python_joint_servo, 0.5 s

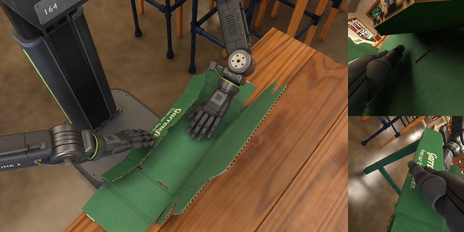R joints 42 62 -80 119 59 -32 -36, 385 -144 793, 30 -1 -95, 5 100 1, 24, tips 46 87 62, 23 121 81, 3 127 88, -18 121 82, -33 103 72. L joints 41 41 -72 79 118 -43 -85, 461 98 745, 3 -30 -95, -7 95 -30, 25, tips 47 -87 63, 22 -121 81, 3 -129 85, -15 -122 82, -34 -105 70. Torso joints 730. Base. Camera 702 -281 1532, -36 37 -86, 74 67 -2
right.servo_j([0.731, 1.079, -1.401, 2.076, 1.038, -0.560, -0.625])
right.gripper.move(0.024)
right.move_thumb(0.046, 0.087, 0.062)
right.move_index(0.023, 0.121, 0.081)
right.move_middle(0.003, 0.127, 0.088)
right.move_ring(-0.018, 0.121, 0.082)
right.move_little(-0.033, 0.103, 0.072)
left.servo_j([0.709, 0.712, -1.248, 1.375, 2.052, -0.749, -1.481])
left.gripper.move(0.025)
left.move_thumb(0.047, -0.087, 0.063)
left.move_index(0.022, -0.121, 0.081)
left.move_middle(0.003, -0.129, 0.085)
left.move_ring(-0.015, -0.122, 0.082)
left.move_little(-0.034, -0.105, 0.070)
torso.move(0.730)
base.move(0.000, 0.000, 0.000)

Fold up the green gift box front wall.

right.servo_j([0.671, 1.060, -1.369, 2.112, 0.857, -0.648, -0.416])
right.gripper.move(0.023)
right.move_index(0.022, 0.120, 0.082)
right.move_middle(0.004, 0.126, 0.089)
right.move_ring(-0.017, 0.099, 0.098)
right.move_little(-0.034, 0.105, 0.069)
left.servo_j([0.748, 0.672, -1.281, 1.317, 2.019, -0.825, -1.496])
left.gripper.move(0.010)
left.move_thumb(0.047, -0.087, 0.062)
left.move_index(0.024, -0.117, 0.085)
left.move_middle(0.009, -0.106, 0.103)
left.move_ring(-0.015, -0.120, 0.083)
torso.move(0.728)
